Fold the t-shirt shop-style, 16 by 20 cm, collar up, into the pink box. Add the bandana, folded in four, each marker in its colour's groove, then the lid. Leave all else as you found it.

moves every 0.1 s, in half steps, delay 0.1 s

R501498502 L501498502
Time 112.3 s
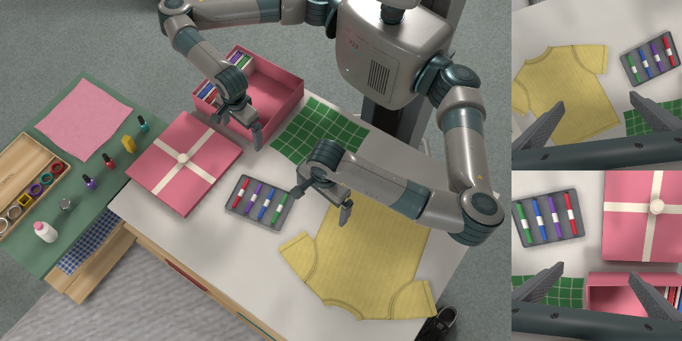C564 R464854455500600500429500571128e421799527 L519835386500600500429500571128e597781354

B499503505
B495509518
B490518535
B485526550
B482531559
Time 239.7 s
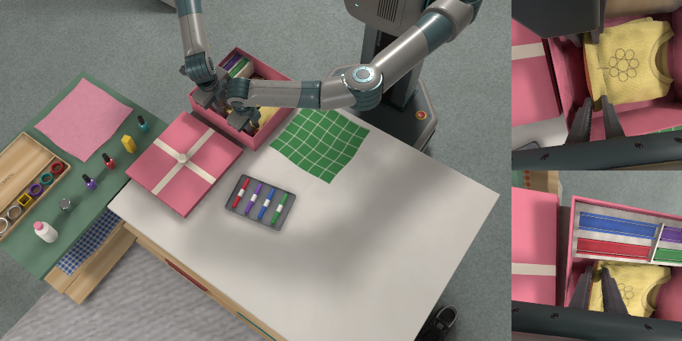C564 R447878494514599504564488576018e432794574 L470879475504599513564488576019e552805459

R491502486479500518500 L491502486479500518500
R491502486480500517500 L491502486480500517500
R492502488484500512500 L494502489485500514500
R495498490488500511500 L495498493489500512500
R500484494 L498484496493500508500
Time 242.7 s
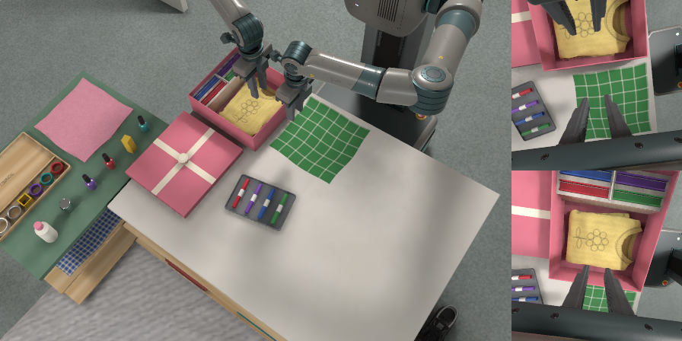C564 R481849491504600496563501578029e440771569 L508850468496600501563502578030e590781437

R587500501 L603504489500498497500
R585502506 L603506494498498496500
R583504514500498503500 L601510500
R582508521 L601516506497500497500
R586518530500500503500 L606528516e578510481
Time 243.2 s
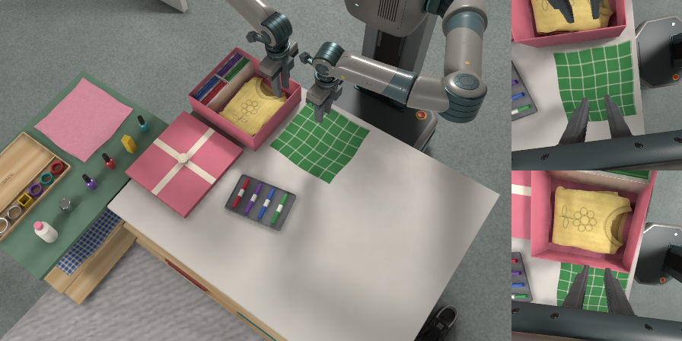C564 R498850492501600496562502578029e445768560 L529852467497600500562502578030e608782431

R592528538500500503500 L611544522497500500500
R592540543500500503500 L614560528497500500500
R590550546500500503500e532498448 L608572531
R580558546500500503500 L598578530498500499500
R568560541500500503500 L581576529498500499500
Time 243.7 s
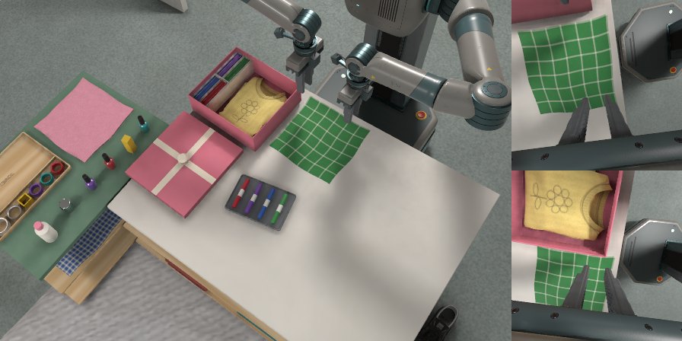C564 R516859500498600496562504578029e452766550 L551864472496600498562504578030e624788428

R550560531500500503500 L560568523498500499500
R533558520 L539558516497500500500
R516558512 L521548510
R506556508 L509540505
R502554504 L502532504
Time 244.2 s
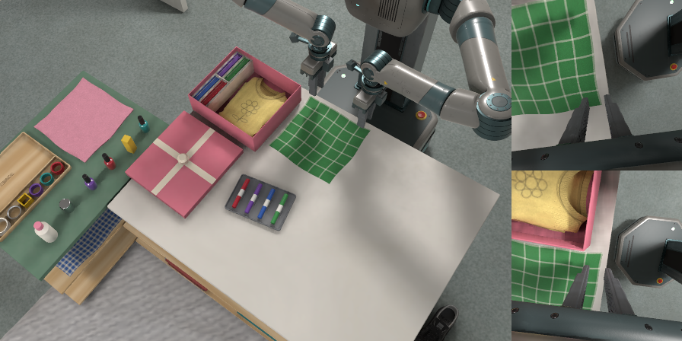C564 R523872504497600496562505578029e455772542 L560877475496600496562505578030e627796426

R500550503e500534482 L500526503
R500546503 L500520503
R500538503 L500514503
R500526503 L500510503
hold
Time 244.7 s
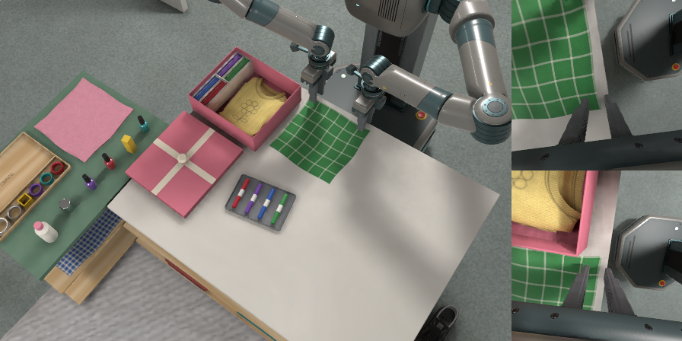C564 R523881505497600497562505578029e455778538 L560881476496600496562505578030e627799426

hold
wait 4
R499500504 L497498503
hold
hold
hold
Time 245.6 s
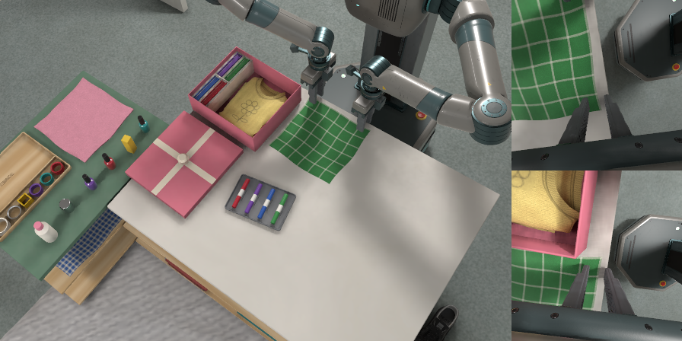C564 R523882505497600496562505578029e455779538 L559882476496600496562505578030e626799426

hold
R500506500 L500506497e504500498
R500514497 L499514492
R500518497 L499518492
R500518497 L500516494
R500512500 L500510500
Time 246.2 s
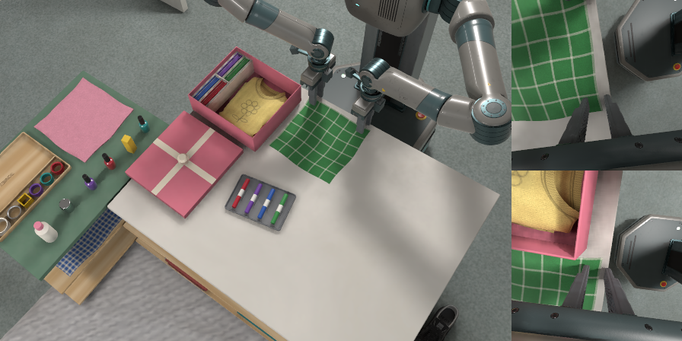C564 R523884504497600496562505578029e455781537 L559884474497600496562505578030e627801426

L500506503
R500502503 L499502502
R500500500499500502496 L497500500500500500496
R498500499 L496502499
R495500496500500500495 L495502496500500500495
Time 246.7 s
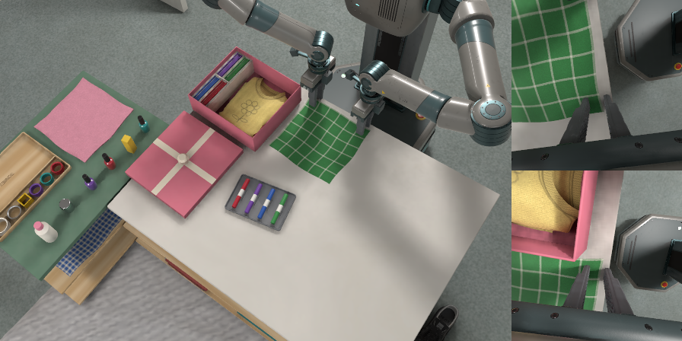C564 R523885504497600496562505578025e455781537 L559885474497600496562505578026e627801426

R494502495 L494502495
R494502495500500500495 L494502495500500500493
R494500495 L492502493499500502494
R494500495499500502494 L494502495499500502496
R492502493 L494502495
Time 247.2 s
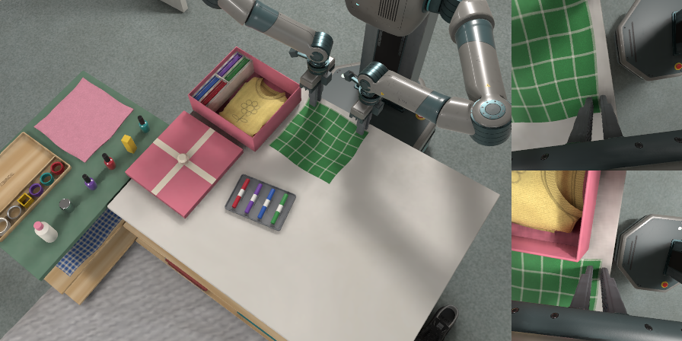C564 R522885503497600496562505578011e454782537 L558885473497600497562505578015e627801426

R494502495500500500497 L492502493500500500492
R494502495 L492502493
R495502496 L494502495
R497502497 L497502497499500502503
hold
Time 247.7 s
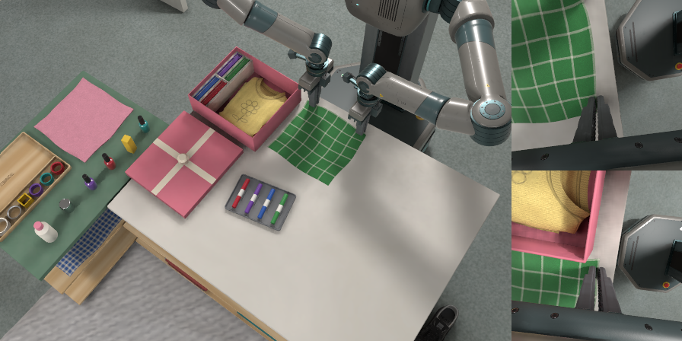C564 R521885502497600496562505578006e454782538 L557885472497600497562504578005e626801426

L500502500
R499502502500500500495 L500502500500500500495
hold
hold
hold
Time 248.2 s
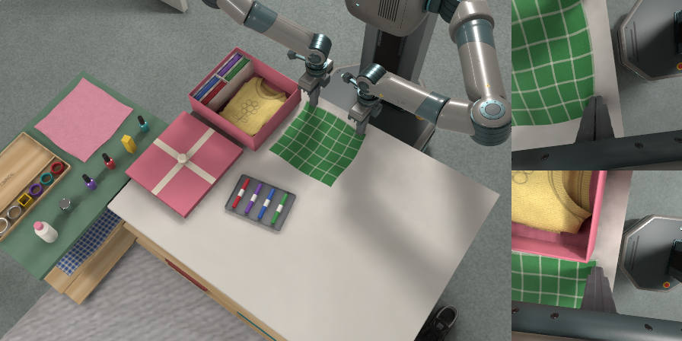C564 R520885501497600496562505578000e454782538 L557885472496600496562505578001e627801426

hold
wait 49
R500498503501500498510 L502498501501500498510
R500494503503500497524 L502494501503500497523
R500486503 L499484502504500495500
R502478501505500497507 L499476502505500497507
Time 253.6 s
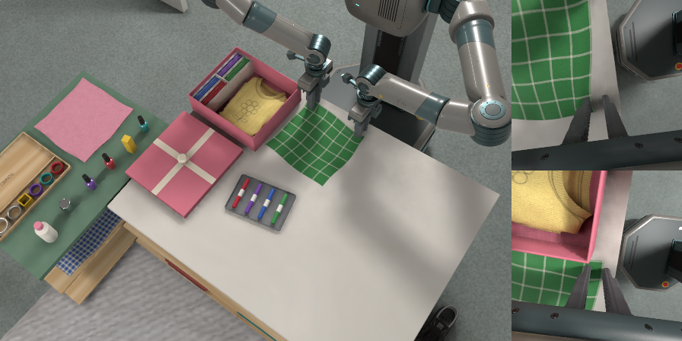C564 R520885501498600497562503578024e453782539 L557885471498600498562503578024e627801426

R500476494505500497500 L498476499
R499484489505500497500 L501486493504500498500
R498500490e503500497 L501500493503500497500
R500510494 L500510494
R498516499 L500516500
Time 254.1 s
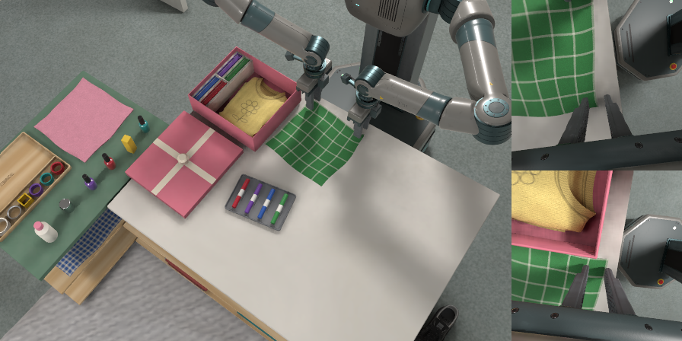C564 R520883500500600501562500578031e454781539 L557883470500600501562500578031e628800426

R499516502 L500514503
R500512503 L500512503
R502508501
hold
R500500500500500500495 L498500499500500500495
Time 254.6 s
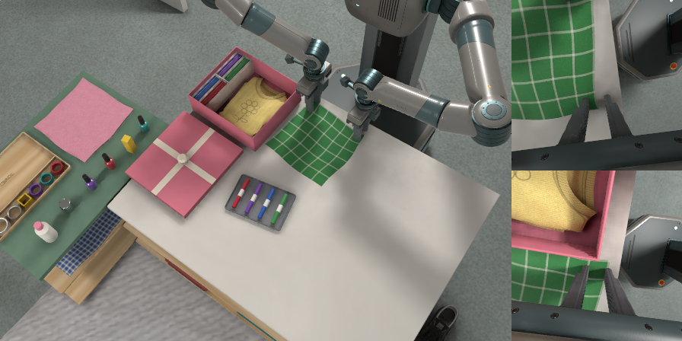C564 R520885499500600501562500578031e454782538 L557885470500600500562500578031e627801426

R497500497 L497500497
R495500496500500500495 L495500496500500500495
R495500496 L495500496
R495500496498500499494 L495500496500500500496
R495500496 L495500496
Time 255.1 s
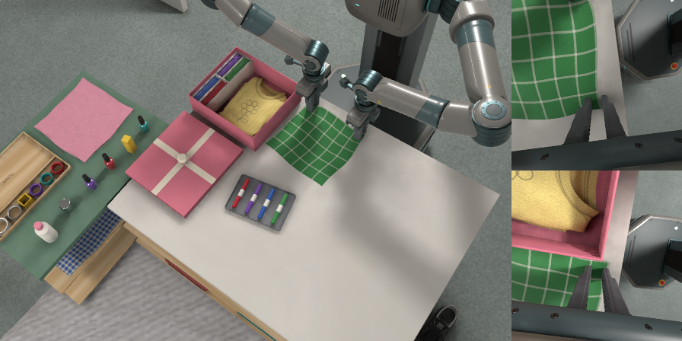C564 R519885498500600501562500578015e454782538 L556885469500600501562500578016e627802426

R495502496500500500496 L495502496500500500494
R495502496 L494502498
R495502496500500500497 L495502496500500500497
R495502496 L495502496
R495502496500500500497 L495502496
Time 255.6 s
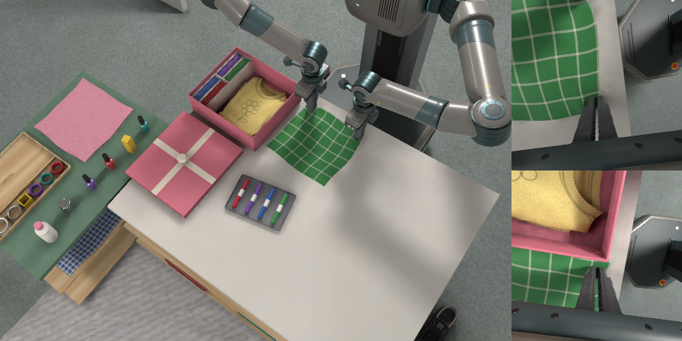C564 R519885497500600500562500578006e453783538 L555885468500600501562499578006e627802426

hold
R497502500500500500508 L498502499
hold
R499502502500500500495 L500502500500500500495
hold
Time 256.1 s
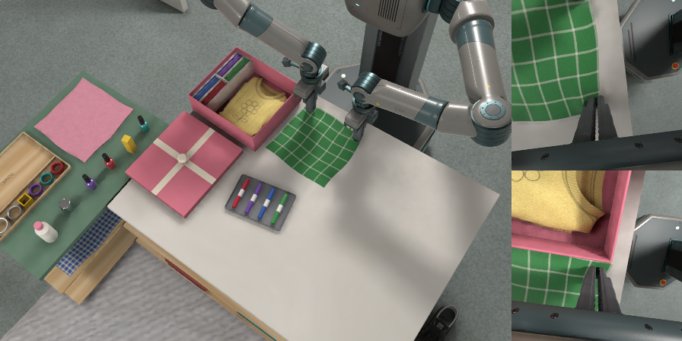C564 R518885497500600501562500578000e453783539 L555885467500600501562499578001e627802426

hold
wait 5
R500496503499500502510
R500492503499500502526
R500482503
R500476500500500500540
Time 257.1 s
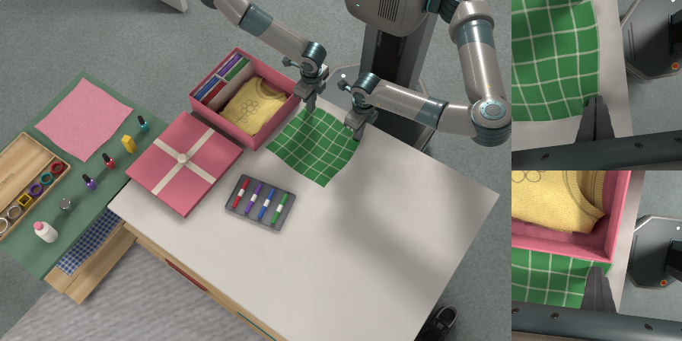C564 R518884497500600500562500578000e453782539 L555885467500600501562499578001e627802426

R496478499500500500540
R491488495500500500513
R490500496
R494512498
R497516500
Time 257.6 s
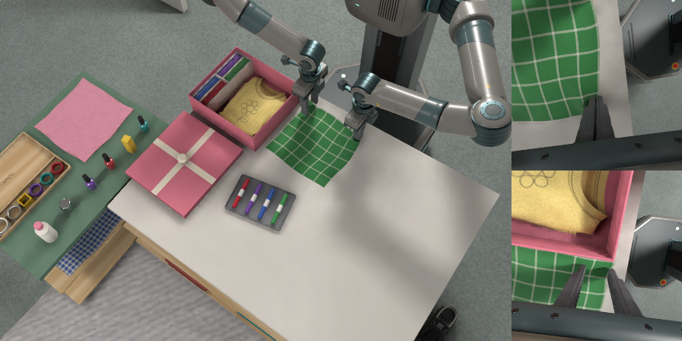C564 R517882496500600500562500578044e453781540 L555885467500600501562499578001e627802426

R502516501
R502512501
R500508503
R499504502
R497502500500500500496
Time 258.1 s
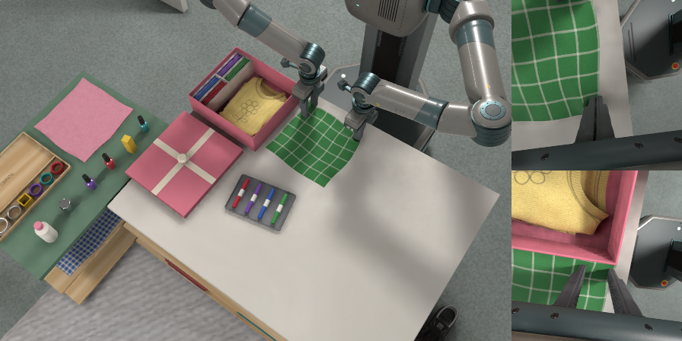C564 R517885496500600500562500578044e453783539 L555885467500600501562499578001e627802426

R498500499
R497500497500500500495
R497500497
R497500497500500500496
R497500497
